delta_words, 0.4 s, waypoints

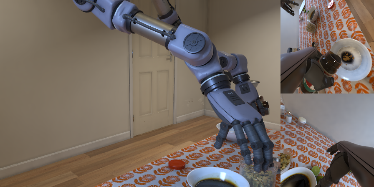R 211 224 518, 0 100 0, 55 0 -83, 96, tips 15 -12 123, 26 105 124, 5 106 125, -16 106 122, -40 102 103. L 442 277 1012, 46 86 20, 24 -34 91, 25, tips 15 -21 123, 22 -63 125, 5 -59 125, -13 -68 122, -34 -76 109. Base. Camera 380, 0 18 98, 100 1 0

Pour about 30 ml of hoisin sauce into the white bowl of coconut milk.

R right 0 L left 1 up 7 near 1 tipnear 2 tipright 6 close 15t502471493i499518494m500507496r500504499l500503500 B500500500
